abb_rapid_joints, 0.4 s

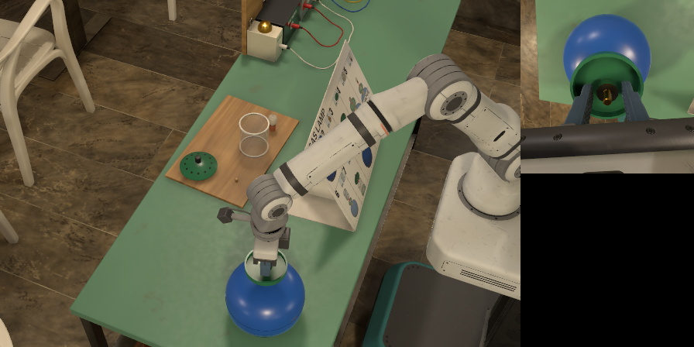R joints -46 37 83 0 60 -149, 485 442 202, 1 0 -100, 27 -96 0, 36. Torso joints 493. Base. Camera 227 1174 1414, 23 -60 -76, -93 -37 1
MoveAbsJ [-46.2,37.4,82.5,-0.4,59.9,-149.2], vmax, fine, tool0;
g_MoveTo 36.1;
Set_torso [493.2];
Set_base [0.0,0.0,0.0];

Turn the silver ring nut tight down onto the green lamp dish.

MoveAbsJ [-46.2,37.5,82.4,-0.4,60.0,-151.0], vmax, fine, tool0;
g_MoveTo 17.1;
Set_base [-0.1,0.0,0.0];
